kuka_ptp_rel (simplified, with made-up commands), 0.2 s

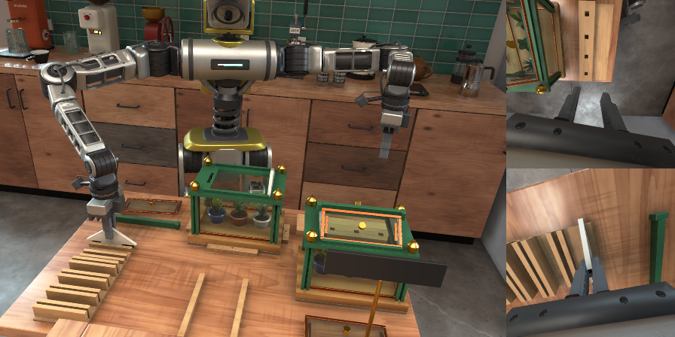R joints 82 61 -112 95 -97 61 142, 421 -341 51, 0 1 -100, -96 27 0, 8. L joints 110 72 -104 99 -83 94 -90, 420 391 282, 0 0 -100, -89 45 0, 35. Torso joints 479. Base. Camera 1378 -117 735, -88 14 -46, 14 99 5

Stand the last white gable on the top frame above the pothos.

R: PTP_REL {A1 3.91, A2 1.79, A3 0.35, A4 3.52, A5 1.07, A6 3.73, A7 -0.68}
R: GRIP(0.0)
